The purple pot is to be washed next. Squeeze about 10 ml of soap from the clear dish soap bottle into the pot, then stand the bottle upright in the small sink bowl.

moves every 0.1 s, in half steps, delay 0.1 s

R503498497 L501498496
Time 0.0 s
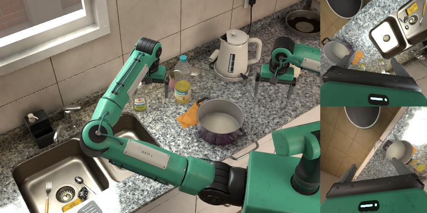C546 R601782530500600500402500521110e686742496 L487785536500600499402501521110e448751455

L500500498502498500500
L498502500507496504500e501492494
L496506501513492507500e502486484
L492510500518486512500
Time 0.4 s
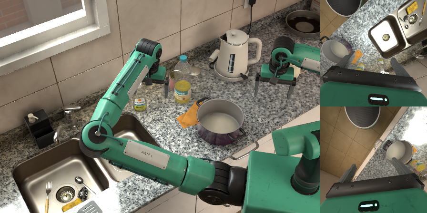C546 R601782530500600499402500521110e686741496 L487786537499600502402498519110e448751454

L485518503525480516500e491516479
L480526507532476520500e487526476
L478536515539474519500e486530474
L477544525543476516500e486528472
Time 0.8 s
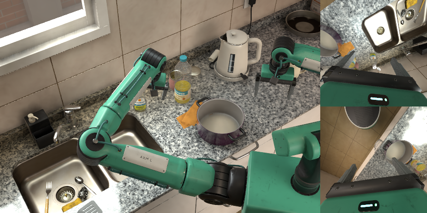C546 R601782530500600500402500521110e686742496 L483791539484597521401484502110e446753449

L477554536547482511500e491516467
L479564544550486506500e494508466
L481572555552494498500e498502473
L484582566553502492500
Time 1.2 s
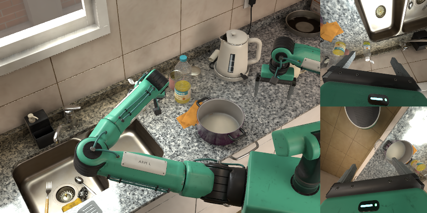C546 R601782530500600500402500521110e686742496 L479803548474583549404480483110e444757442

L485588571550508489500
L487586573545510490500
L487584573539510491500
L490578568533508491500
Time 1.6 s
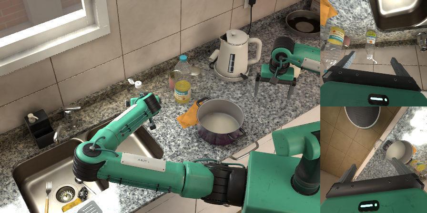C546 R601782530500600500402500521110e686742496 L475822563482563576402493483110e443761441

L493562556524506493500
L494548544517504496500
L495534532511502498500
L497520522
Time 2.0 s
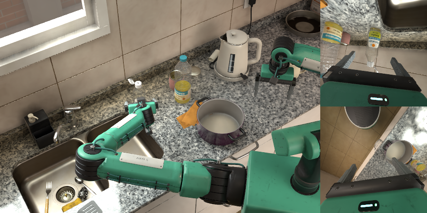C546 R601782530500600500402500521110e686742496 L474835575488551585401500486110e442771448

R501498496 L497508512
hold
L500498498
hold
hold
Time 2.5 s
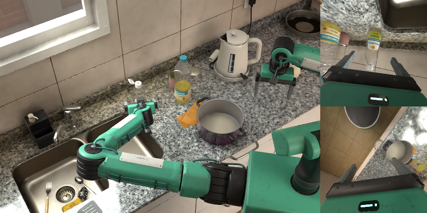C546 R601782530500600500402500521110e686741496 L473837577488550586401500486110e442775451

hold
hold
L503494497
L503494495
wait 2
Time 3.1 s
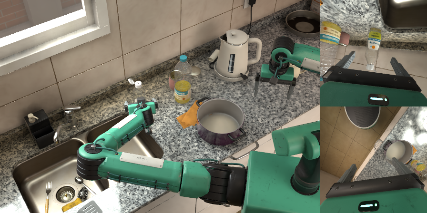C546 R601782530500600500402500521110e686741496 L473836577488550586401500486110e442775451

L500498500500500500497
L500502508
L500508518500500500493
L500518535
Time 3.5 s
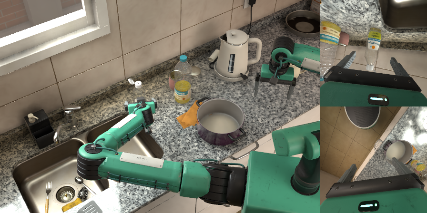C546 R601782530500600500402500521110e686741496 L473837578488550586401500486100e442775451

L496526550500500500491
L495534563
L495534565502500500495
L497530555
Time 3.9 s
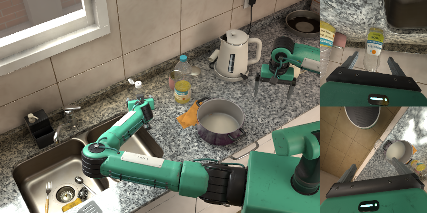C546 R601782530500600500402500521110e686741496 L472843590488551585401500486086e443784459

R503498497 L498522543
L498512526
L499504514
L501500504
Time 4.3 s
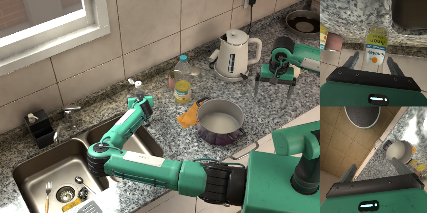C546 R601782530500600500402500521110e686741496 L471848599488550586401500486086e446793467

L502498499
hold
L501496496500498500466
hold
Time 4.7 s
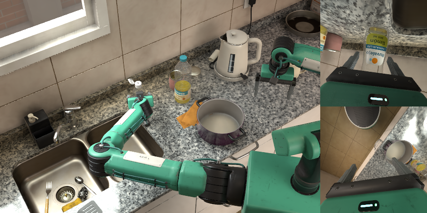C546 R601782530500600500402500521110e686741496 L471849599488550586401500486086e446794467

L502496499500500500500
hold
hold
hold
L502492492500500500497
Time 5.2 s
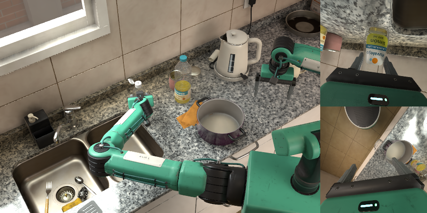C546 R601782530500600500402500521110e686741496 L471849599488550586401500486058e446794467

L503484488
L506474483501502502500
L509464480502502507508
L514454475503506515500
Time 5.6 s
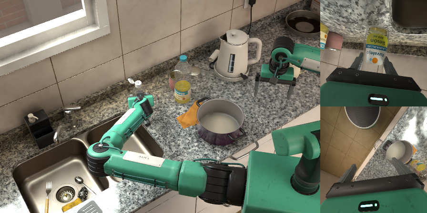C546 R601782530500600500402500521110e686741496 L471846598488550586401500486059e446792466

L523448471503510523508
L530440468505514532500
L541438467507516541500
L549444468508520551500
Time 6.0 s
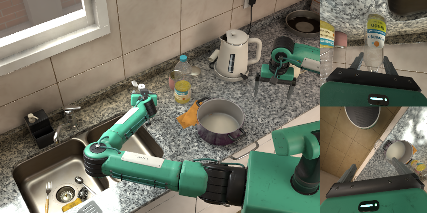C546 R601782530500600500402500521110e686741496 L476834591486545588402480494060e444786461

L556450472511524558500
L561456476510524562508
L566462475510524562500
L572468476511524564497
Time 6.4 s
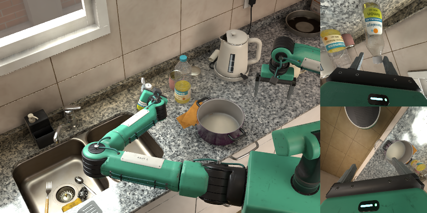C546 R601782530500600500402500521110e686742496 L487825587484534593416446506058e443785460

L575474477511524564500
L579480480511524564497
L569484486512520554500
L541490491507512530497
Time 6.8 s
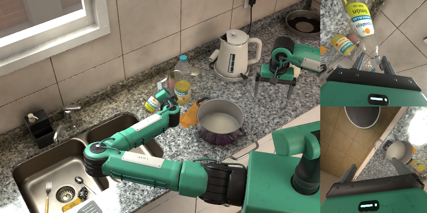C546 R601782530500600500402500521110e686742496 L502820582489521597451414513053e444789463

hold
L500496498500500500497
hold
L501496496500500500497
